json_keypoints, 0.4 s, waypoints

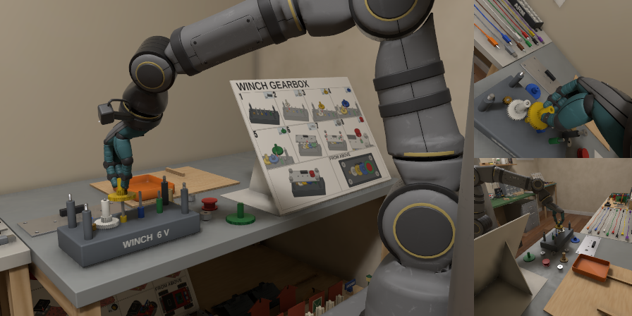R 480 193 108, 0 0 -100, 100 -1 0, 5, tips 13 31 104, 21 50 105, 5 48 105. Base. Camera -160 508 290, 73 -65 -20, -67 -75 -1
{"arm": {"points": [479.7, 193.7, 228.3, 467.0, 193.4, 108.3, 492.2, 193.1, 108.3], "thumb": [12.9, 31.1, 104.0], "index": [20.5, 49.6, 105.0], "middle": [4.8, 48.1, 105.0]}, "base": [0.0, 0.0, 0.000]}

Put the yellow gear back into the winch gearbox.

{"arm": {"points": [480.2, 194.0, 215.7, 470.3, 193.8, 95.7, 490.3, 193.6, 95.7], "thumb": [13.7, 36.4, 102.2], "index": [19.3, 46.3, 103.8], "middle": [5.6, 46.6, 104.0]}, "base": [-0.1, 0.0, 0.000]}
